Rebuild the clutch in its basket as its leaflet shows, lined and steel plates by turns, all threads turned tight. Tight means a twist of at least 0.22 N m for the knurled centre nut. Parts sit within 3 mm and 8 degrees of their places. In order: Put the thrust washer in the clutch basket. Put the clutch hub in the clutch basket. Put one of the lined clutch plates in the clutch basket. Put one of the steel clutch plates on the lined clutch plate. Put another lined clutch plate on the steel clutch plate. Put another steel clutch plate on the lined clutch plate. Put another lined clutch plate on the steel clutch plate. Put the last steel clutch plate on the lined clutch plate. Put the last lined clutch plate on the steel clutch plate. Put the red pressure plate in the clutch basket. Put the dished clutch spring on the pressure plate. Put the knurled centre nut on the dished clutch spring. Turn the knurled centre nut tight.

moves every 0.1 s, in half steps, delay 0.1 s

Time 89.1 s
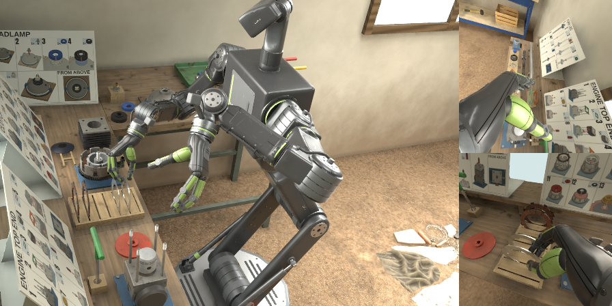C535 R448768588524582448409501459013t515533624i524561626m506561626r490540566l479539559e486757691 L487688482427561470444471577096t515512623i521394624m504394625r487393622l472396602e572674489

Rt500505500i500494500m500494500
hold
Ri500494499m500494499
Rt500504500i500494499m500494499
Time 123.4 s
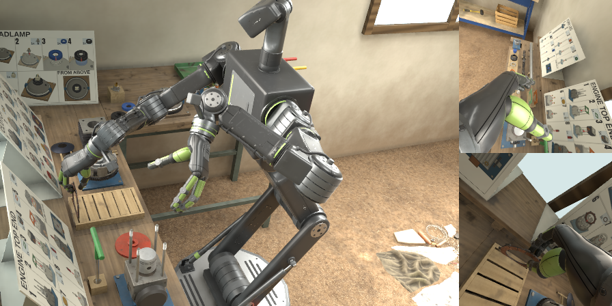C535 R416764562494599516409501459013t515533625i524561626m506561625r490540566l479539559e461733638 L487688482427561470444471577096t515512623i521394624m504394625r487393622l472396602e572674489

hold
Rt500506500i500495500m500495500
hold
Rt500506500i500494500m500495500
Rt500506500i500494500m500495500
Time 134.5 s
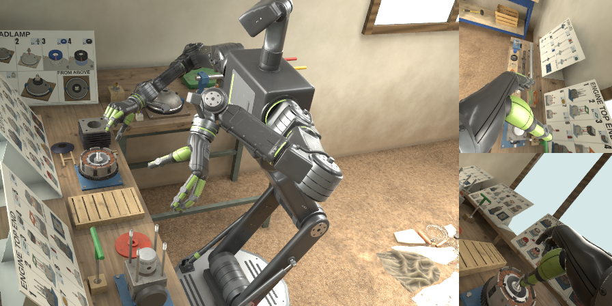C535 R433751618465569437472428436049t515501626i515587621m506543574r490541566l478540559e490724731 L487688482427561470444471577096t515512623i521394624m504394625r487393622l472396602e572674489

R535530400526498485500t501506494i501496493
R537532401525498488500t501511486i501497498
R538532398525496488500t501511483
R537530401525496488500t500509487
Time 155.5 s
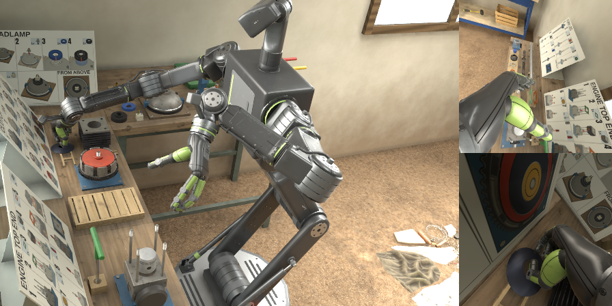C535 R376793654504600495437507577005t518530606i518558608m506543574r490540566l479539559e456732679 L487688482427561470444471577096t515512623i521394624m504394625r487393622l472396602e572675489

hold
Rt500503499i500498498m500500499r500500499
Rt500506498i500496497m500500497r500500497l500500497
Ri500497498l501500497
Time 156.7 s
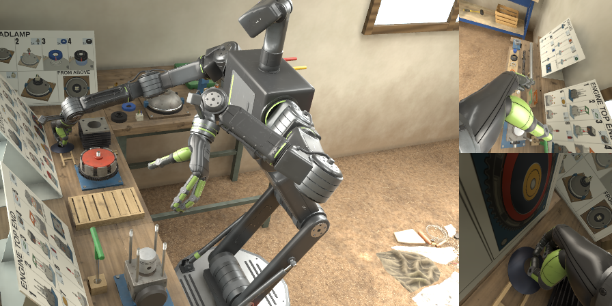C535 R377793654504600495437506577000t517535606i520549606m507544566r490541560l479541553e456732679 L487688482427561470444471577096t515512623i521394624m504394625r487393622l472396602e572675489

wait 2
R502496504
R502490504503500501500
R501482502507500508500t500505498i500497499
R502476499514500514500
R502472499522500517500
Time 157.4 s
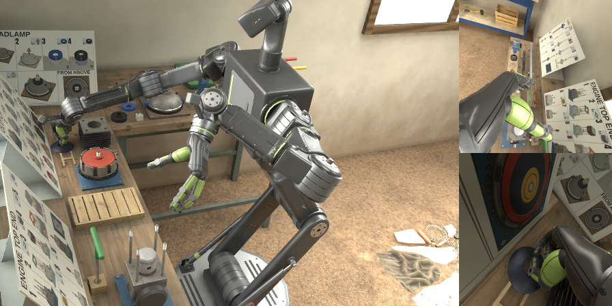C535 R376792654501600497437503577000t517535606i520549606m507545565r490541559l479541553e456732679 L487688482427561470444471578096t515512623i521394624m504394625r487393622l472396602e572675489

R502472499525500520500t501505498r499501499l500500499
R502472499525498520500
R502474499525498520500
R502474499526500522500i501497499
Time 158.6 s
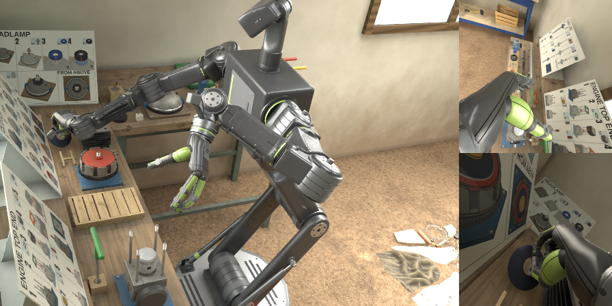C535 R375780655469588537444452568000t517537607i521548606m507545565r490542558l478541553e457734676 L487688482427561470444471577096t515512623i521394624m504394625r487393622l472396602e572675489

R506480498500496500500
R510464494500492500500
R520456485500486500500e497484536
R528454478500478500500
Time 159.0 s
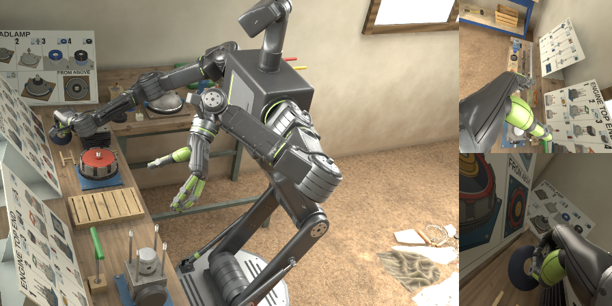C535 R376776654468588536442452566000t517537607i520548606m507545565r490542558l478541553e457733679 L487688482427561470444471577096t515512623i521394624m504394625r487393622l472396602e572675489

R533452474500474500500
R533454474499474498500
R531456475499474498500
R530458473499474498500
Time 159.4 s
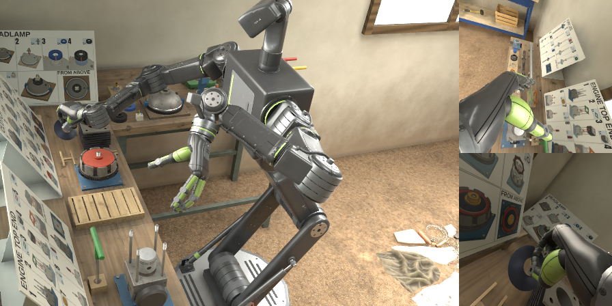C535 R383766648462588530431452555000t517537607i520548606m507545565r490542558l478541553e457730688 L487688482427561470444471577096t515512623i521394624m504394625r487393622l472396602e572675489

R532464472499472498500
R533470474500472500500
R531476475500474500500
R531478475499474498500
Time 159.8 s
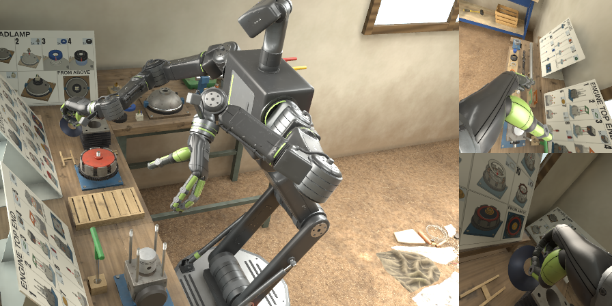C535 R389759642457588522421452539000t517537607i520548606m507545565r490542558l478541553e458728695 L487688482427561470444471577096t515512623i521394624m504394625r487393622l472396602e572675489

R531482475499474498500
R531486475500474500500e505486522
R531490475500474500500
R531492475497474499500
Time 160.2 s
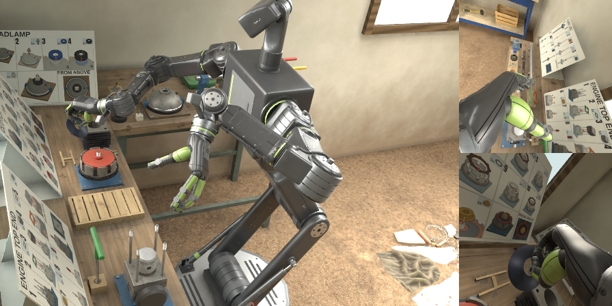C535 R396755636454588513415452523000t517537607i520548606m507545565r490542558l478541553e459726700 L487688482427561470444471577096t515512623i521394624m504394625r487393622l472396602e572675489

R533496474499472498500
R531496475499472498500
R531496475499474498500
R531498475500474500500
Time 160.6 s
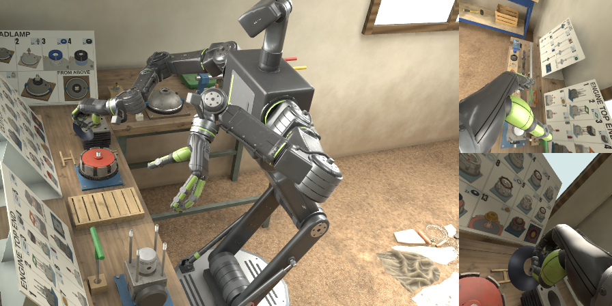C535 R402754630453588503412453506000t517537607i520548606m507545565r490542558l478541553e461724704 L487688482427561470444471578096t515512623i521394624m504394625r487393622l472396602e572675489

R531498475500472500500
R531498475500472500500
R531498475497474499500
R531498475497474499500e503488514
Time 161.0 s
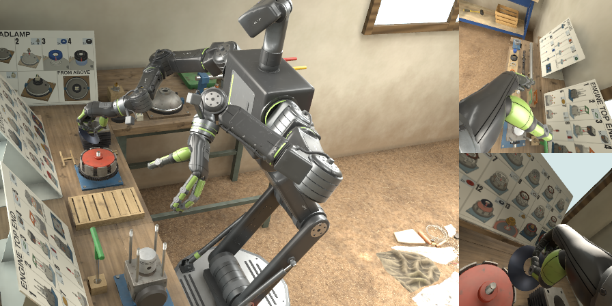C535 R409754624453588494413453488000t517537607i520548606m507545565r490542558l478541553e463723707 L487688482427561470444471577096t515512623i521394624m504394625r487393622l472396602e572675489

R531498475499474498500e503488512
R529498475500474500500e503488512
R528504478500476500500e505494511
R523510482500480500500
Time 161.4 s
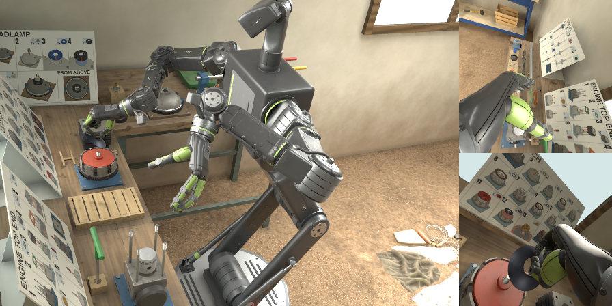C535 R415754618455588485417453471000t517537607i520548606m507545565r490542558l478541553e464721710 L487688482427561470444471577096t515512623i521394624m504394625r487393622l472396602e572675489

R513518490499488498500
R506520498
R503514501
hold
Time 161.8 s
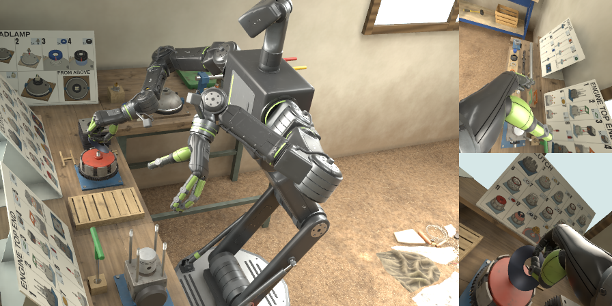C535 R418758615457588481420453463000t517537607i520548606m507545565r490542558l478541553e465721711 L487688482427561470444471577096t515512623i521394624m504394625r487393622l472396602e572675489

R501498502
hold
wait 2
R500502500503500492500
R499506498508500484500
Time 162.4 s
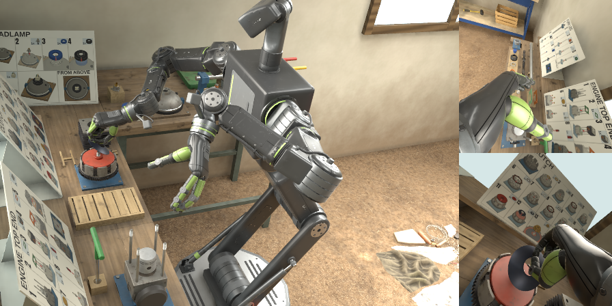C535 R418759615458589481419454463000t517537607i520548606m507545565r490542558l478541553e465722711 L487688482427561470444471578096t515512623i521394624m504394625r487393622l472396602e572675489

R499508498510500481500
R499510498510502481500
R499512498508502484500
R500510500507500486500
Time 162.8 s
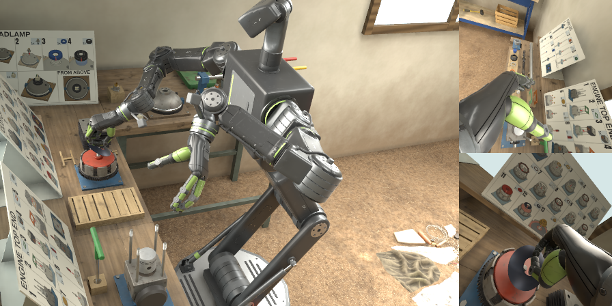C535 R418762615471595488414468461000t517537607i520548606m507545565r490542558l478541553e462721708 L487688482427561470444471577096t515512623i521394624m504394625r487393622l472396602e572675489

R501512502504500490500
R501512502
R501512502
R503512501
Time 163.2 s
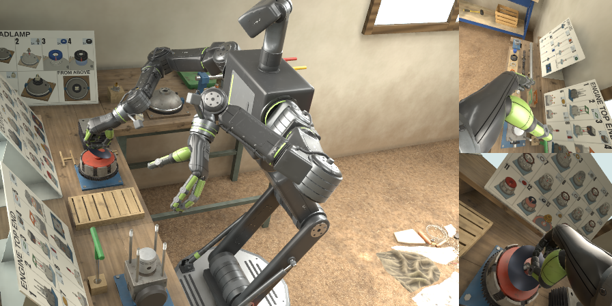C535 R418765615476597491412474460000t517537607i520548606m507545565r490542558l478541553e461721707 L487688482427561470444471577096t515512623i521394624m504394625r487393622l472396602e572675489

hold
Rl500500501
R501498502t501503498i500501500m500500502r500500502
Rt501499499i499508501l501499504
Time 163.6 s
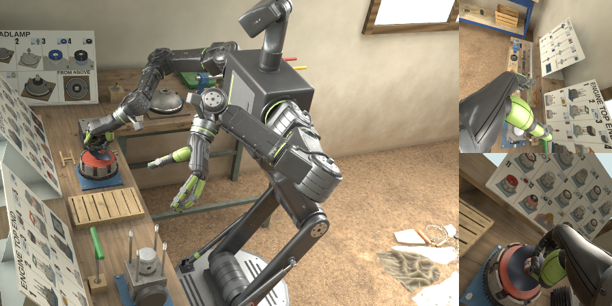C535 R418767615476597490412474460000t517537607i520548606m507545565r490542558l478541553e462722707 L487688482427561470444471577096t515512623i521394624m504394625r487393622l472396602e572675489

Rt500495500i498513502m500499504r500499504l500499503
Rt500494501i498512502
Rt500495499i499509501m500500503l500500502
Rt500498499i500503500m500500502r500500502
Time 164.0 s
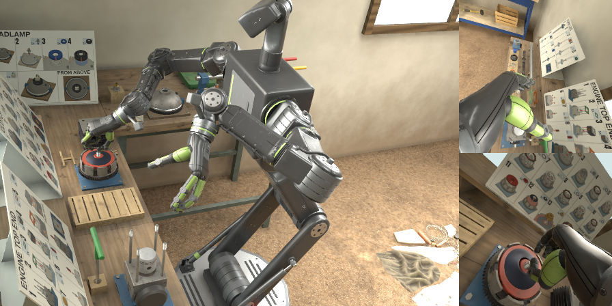C535 R418767615476597490412474460005t517532607i518561608m507544569r490541562l478540556e462722707 L487688482427561470444471577096t515512623i521394624m504394625r487393622l472396602e572675489

Rt500500499m500500502l501500502
Ri500499500m500500504r500500502
Rr500500502l500500502
Rl500500501
Rr500499501
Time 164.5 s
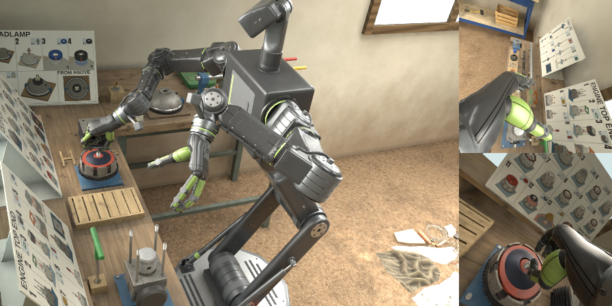C535 R418767615476597491412474460006t517532606i518562608m507544573r490541565l478540558e462722707 L487688482427561470444471577096t515512623i521394624m504394625r487393622l472396602e572675489

hold
R501496502499500503500r500499501
R503482501494500513500
R505468502490498523500
R508466503489498526500e511498517
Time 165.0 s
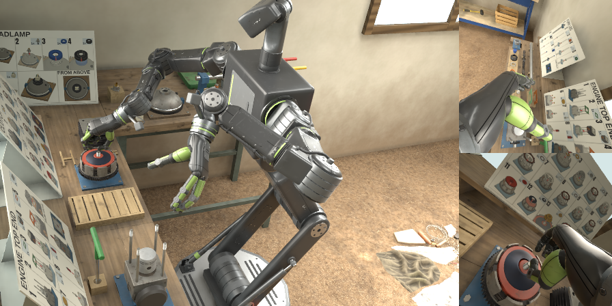C535 R418765615472595489413470461006t517532606i518562608m507544574r490540566l478540559e462722707 L487688482427561470444471577096t515512623i521394624m504394625r487393622l472396602e572675489

R507470501488500524500
R503482501493500514500
hold
hold
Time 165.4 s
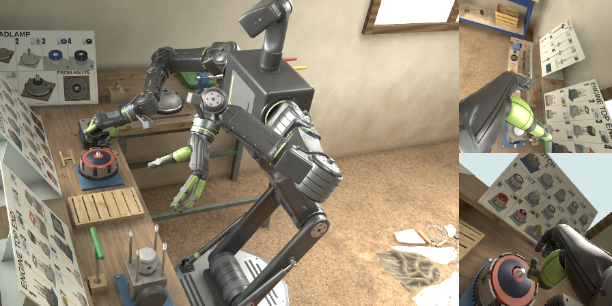C535 R418759615458589482419454463006t517532606i518562608m507544574r490540566l478540559e464722710 L487688482427561470444471577096t515512623i521394624m504394625r487393622l472396602e572675489

hold
R503498501
Rt512506502i499505503m499499504r500500501
Rt534521500i498536510m498509530r500500517l501499507
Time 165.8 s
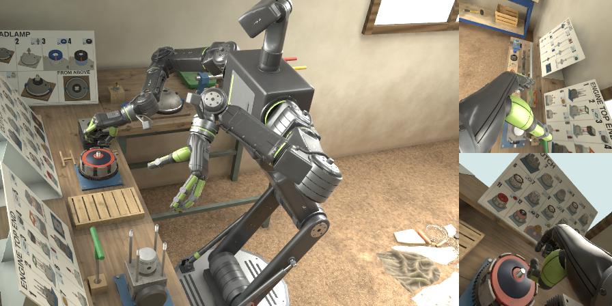C535 R418759615458589482419454463006t517532606i518562608m507544574r490540566l478540559e464722710 L487688482427561470444471577096t515512623i521394624m504394625r487393622l472396602e572675489

Rt545539489i503565501m496551551r497527548l497508531
Rt536551475i508570487m497596532r493578546l487541544
Rt510553467i508547480m500596501r493598517l479576524
Rt491539473i507519486r496576488l481571500
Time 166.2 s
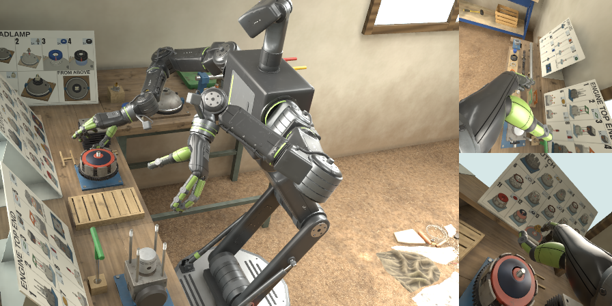C535 R418759615458589482419454463032t567575594i522632608m502611626r485586621l471559600e464722710 L487688482427561470444471577096t515512623i521394624m504394625r487393622l472396602e572675489

Rt488521485i503503497m502519488r499534482l491538489
Rt494504500i499489510m500501499r500511491l498509494
Rt499486510i492461525m499465517r501481512l500495503
Rt492471514i491429527m500415505r504429514l508462511
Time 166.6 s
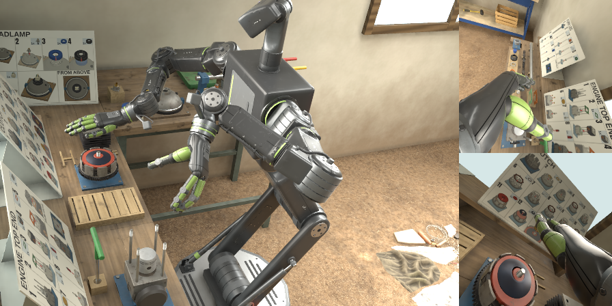C535 R418759615458589482419454463023t557602575i525635605m504646609r483641601l457614593e464722710 L487688482427561470444471577096t515512623i521394624m504394625r487393622l472396602e572675489

Rt479458509i494421514m502406471r507403481l517430491
Rt468456497i499446502m502434453r506424454l518434467
Rt476468494i501476497r504467452l519465460
Rt485481494i500495499r501495476l508494474
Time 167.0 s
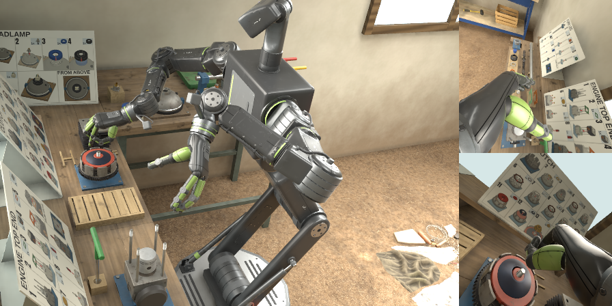C535 R418759615458589482419454463000t532557585i517554626m506546584r490541581l476541578e464722710 L487688482427561470444471577096t515512623i521394624m504394625r487393622l472396602e572675489

Rt494493498i500498499m500499494r500500492l501499490
R503500503499500503500t497497499i501494498r500500497l500500495
R518506508495500509500t498498499
R534514514493500516500i501496499r500500499
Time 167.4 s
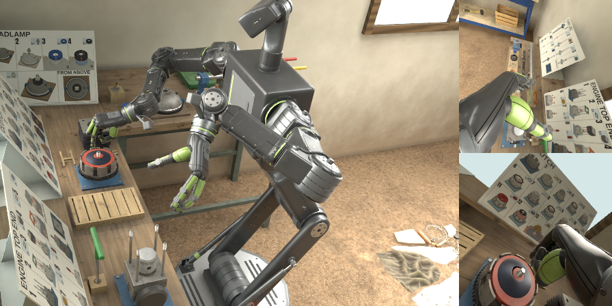C535 R419759615457588481420453464000t522545581i517550625m506544575r490540567l478539561e465722711 L487688482427561470444471577096t515512623i521394624m504394625r487393622l472396602e572675489

R542520518493500520500i500497499
R542522518491498521500i500499500
R536522515492498518500i500501500
R531520511493498514500
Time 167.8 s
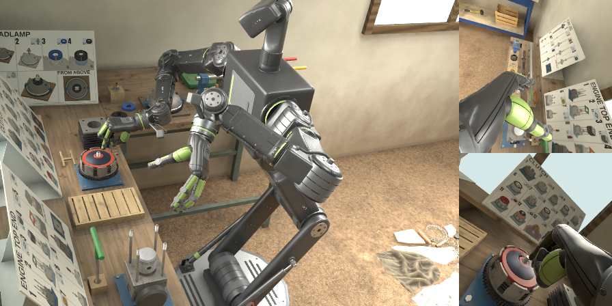C535 R426764618445580476427440467000t521544580i517547624m506544575r490540566l478539560e470726715 L487688482427561470444471578096t515512623i521394624m504394625r487393622l472396602e572675489

R519522505
R508522503499500503500
R503514501i499502501
hold
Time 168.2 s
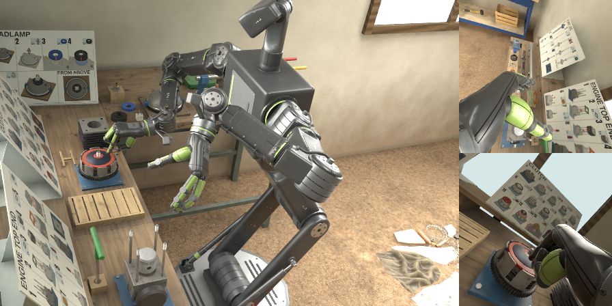C535 R429768619441577474430436468000t521544580i518545624m506544575r490540566l478539560e474729716 L487688482427561470444471577096t515512623i521394624m504394625r487393622l472396602e572675489

hold
hold
Ri500501500
hold
R499496503
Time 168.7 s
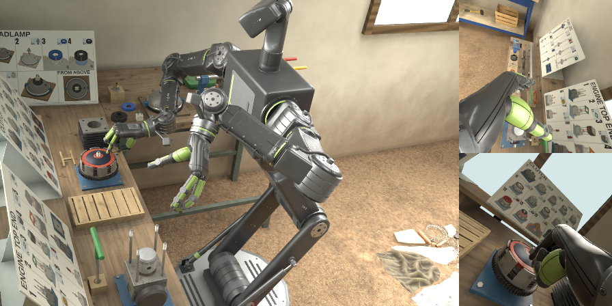C535 R429768619441577474430436468000t521544580i517547624m506544575r490540566l478539560e474730716 L487688482427561470444471577096t515512623i521394624m504394625r487393622l472396602e572675489

hold
hold
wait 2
R503502501
R503504501
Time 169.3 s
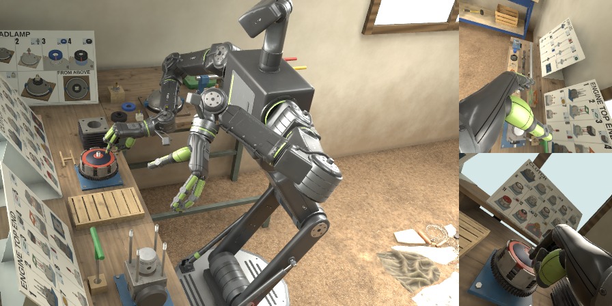C535 R429768619441577474430436468000t521544580i517548624m506544575r490540566l478539560e474730716 L487688482427561470444471577096t515512623i521394624m504394625r487393622l472396602e572675489

R503504501
R501502502
R501502502
R501504502
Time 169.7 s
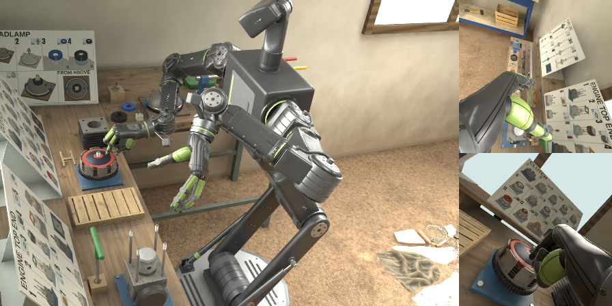C535 R429769619441577474430436468000t521544580i517548624m506544575r490540566l478539560e474730716 L487688482427561470444471577096t515512623i521394624m504394625r487393622l472396602e572675489

R503504501i499503501
R503498501
hold
Ri500502501
